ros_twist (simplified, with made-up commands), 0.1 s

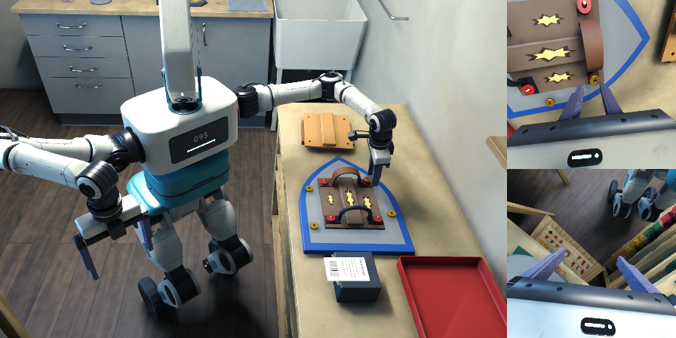R 360 -360 1004, 0 0 -100, 0 100 0, 128. L 454 487 878, -2 17 -98, -79 60 12, 39. Base. Camera 1015 -493 1829, -58 47 -66, 61 79 2

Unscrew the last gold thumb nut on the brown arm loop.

right_twist: {linear: {x: 0.000, y: 0.000, z: 0.000}, angular: {x: 0.00, y: 0.00, z: 0.00}}
right_gripper: {position: 0.128}
left_twist: {linear: {x: -0.054, y: -0.008, z: 0.000}, angular: {x: -0.55, y: -0.09, z: 0.00}}
left_gripper: {position: 0.039}
cmd_vel: {linear: {x: 0.000, y: 0.000}, angular: {z: 0.00}}
